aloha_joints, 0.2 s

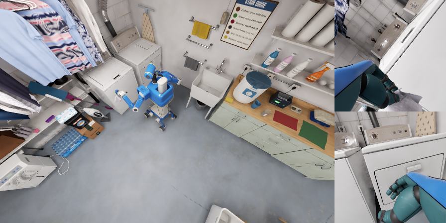R joints -32 47 21 135 -118 44 -124, 421 -324 788, 36 68 -64, 89 -46 0, 40, tips 15 19 124, 21 74 125, 4 74 125. L joints 6 31 42 133 -137 93 172, 460 456 899, 37 14 -92, -93 0 -38, 0, tips 14 -31 125, 22 -45 124, 3 -46 126. Torso joints 447. Base. Camera -862 753 2350, 31 -36 -88, -74 -67 1
[0.098, 0.546, 0.734, 2.326, -2.400, 1.617, 3.010, 0.00, 0.014, -0.031, 0.125, 0.022, -0.045, 0.124, 0.003, -0.046, 0.126, -0.553, 0.826, 0.371, 2.352, -2.056, 0.774, -2.171, 0.42, 0.015, 0.019, 0.124, 0.021, 0.074, 0.125, 0.004, 0.074, 0.125, 0.447, 0.000, 0.000, 0.000]

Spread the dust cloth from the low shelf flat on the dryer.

[0.098, 0.546, 0.734, 2.325, -2.400, 1.617, 3.010, 0.00, 0.018, -0.055, 0.117, 0.019, -0.034, 0.119, 0.004, -0.040, 0.122, -0.552, 0.825, 0.370, 2.352, -2.058, 0.774, -2.170, 0.42, 0.015, 0.019, 0.124, 0.021, 0.075, 0.125, 0.004, 0.074, 0.126, 0.447, 0.015, -0.055, 0.026]
